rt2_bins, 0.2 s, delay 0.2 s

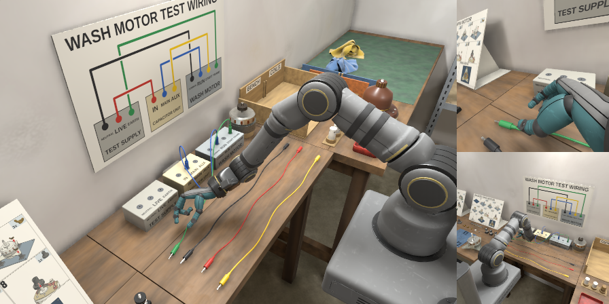R 556 186 55, -14 78 -61, 98 20 4, 14, tips 13 21 104, 13 58 105, 6 36 62. Base. Camera 109 621 742, 46 -66 -60, -83 -56 0

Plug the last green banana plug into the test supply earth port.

0 125 140 120 128 128 128 236 128 131 128 129 125 128 128 128 128 128 128 128
